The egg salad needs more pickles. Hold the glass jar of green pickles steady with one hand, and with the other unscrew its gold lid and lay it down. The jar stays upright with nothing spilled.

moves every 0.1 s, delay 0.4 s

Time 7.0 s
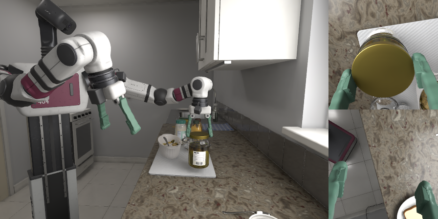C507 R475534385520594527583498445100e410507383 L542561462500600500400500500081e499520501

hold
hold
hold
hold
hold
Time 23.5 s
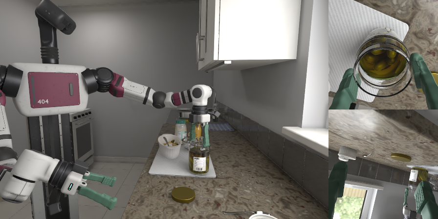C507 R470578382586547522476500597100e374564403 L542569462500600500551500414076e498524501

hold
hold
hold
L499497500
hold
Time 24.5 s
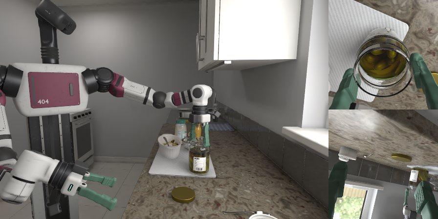C507 R470579382586547522476500597100e374564403 L542569462500600500551500414076e498524501

hold
L499499500500500500524
hold
hold
hold
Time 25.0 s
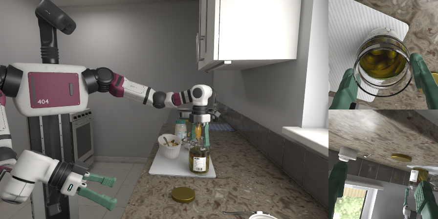C507 R470579382586547522476500597100e374564403 L542569462500600500551501414076e498524501

hold
hold
hold
L499500500
L499498500
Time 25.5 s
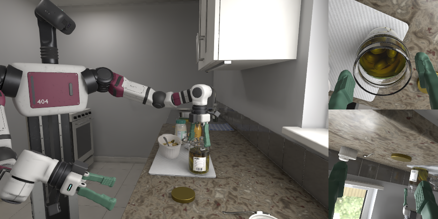C507 R470579382586547522476500597100e374564403 L542569462500600500551500414094e498524501

L499490500
L500480500499501498500
L499471502498500494500
L497466505497500489500
L494466510496500485500
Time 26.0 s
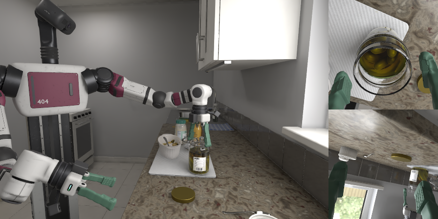C507 R470579382586547522476500597100e374564403 L542568462500600500551501414100e498524501

L491469513496500484500
L490476513497500489500
L491484510498500496500
L495492505499500499500
hold
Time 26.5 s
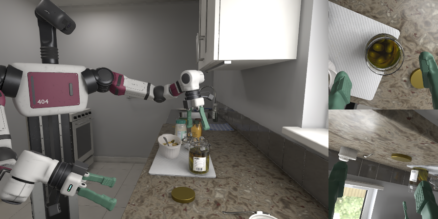C507 R470579382586547522475500597100e374564403 L540551465520598495549486414100e498518512

hold
hold
hold
hold
hold
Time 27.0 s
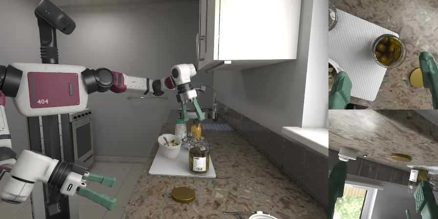C507 R470578382586547522475500597100e374564403 L537545468527596493548480415100e496510523

hold
hold
hold
hold
hold
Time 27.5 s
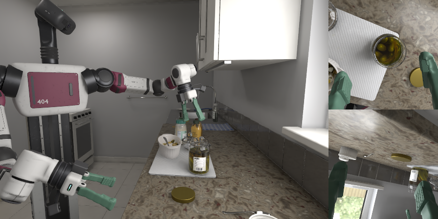C507 R470579382586547522476500597100e374564403 L537545468527596493548480414100e496510522

hold
hold
hold
hold
hold
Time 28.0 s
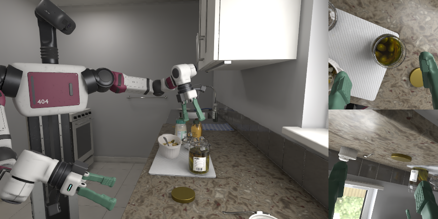C507 R470579382586547522476500597100e374564403 L537545468527596493548480414100e496510522

hold
hold
hold
hold
hold
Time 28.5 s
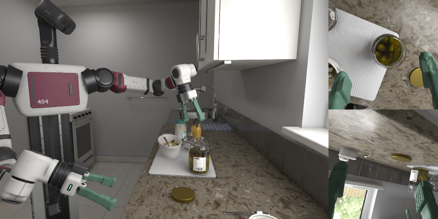C507 R470579382586547522476500597100e374564403 L537545468527596493548480414100e496510522

done
